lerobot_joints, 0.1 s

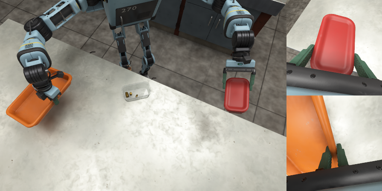R joints 100 66 -62 72 -104 96 51, 542 -569 156, 13 -6 -99, 74 68 5, 14. L joints 116 29 -79 54 77 -55 -16, 793 253 260, 71 -19 -68, -53 -78 -33, 97. Torso joints 437. Camera 1036 -293 1018, -40 15 -90, 33 95 1
{"right_j1.pos": 99.8, "right_j2.pos": 66.1, "right_j3.pos": -62.1, "right_j4.pos": 72.2, "right_j5.pos": -104.3, "right_j6.pos": 95.7, "right_j7.pos": 50.7, "right_grip.pos": 13, "left_j1.pos": 116.3, "left_j2.pos": 29.4, "left_j3.pos": -79.2, "left_j4.pos": 54.0, "left_j5.pos": 76.9, "left_j6.pos": -55.0, "left_j7.pos": -15.8, "left_grip.pos": 88, "t1.pos": 436.5}

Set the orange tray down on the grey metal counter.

{"right_j1.pos": 98.6, "right_j2.pos": 61.8, "right_j3.pos": -65.6, "right_j4.pos": 62.7, "right_j5.pos": -110.5, "right_j6.pos": 95.4, "right_j7.pos": 48.4, "right_grip.pos": 0, "left_j1.pos": 116.2, "left_j2.pos": 29.5, "left_j3.pos": -79.3, "left_j4.pos": 54.1, "left_j5.pos": 76.9, "left_j6.pos": -55.0, "left_j7.pos": -15.8, "left_grip.pos": 79, "t1.pos": 436.5}
